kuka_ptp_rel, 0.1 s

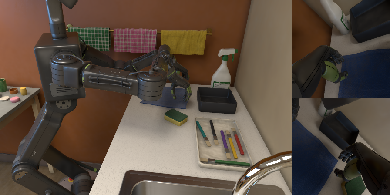R joints 85 33 -88 100 49 -86 85, 557 -133 974, -1 0 -100, 95 -30 -1, 31, tips 15 24 124, 21 70 125, 4 70 125, -12 71 122, -27 72 109. L joints 55 -1 -30 70 9 -86 26, 645 49 960, 0 1 -100, -100 5 0, 31, tips 15 -24 125, 21 -70 126, 4 -70 125, -12 -71 122, -28 -72 109. Torso joints 442. Base. Camera 111 -1032 1483, 25 85 -46, 96 -28 0

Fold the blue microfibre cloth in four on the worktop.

R: PTP_REL {A1 -0.45, A2 -0.36, A3 -0.19, A4 -0.63, A5 -0.45, A6 0.46, A7 0.03}
R: GRIP(32.0)
L: PTP_REL {A1 0.66, A2 -0.45, A3 -0.07, A4 -1.77, A5 -0.03, A6 0.98, A7 -0.04}
L: GRIP(31.5)
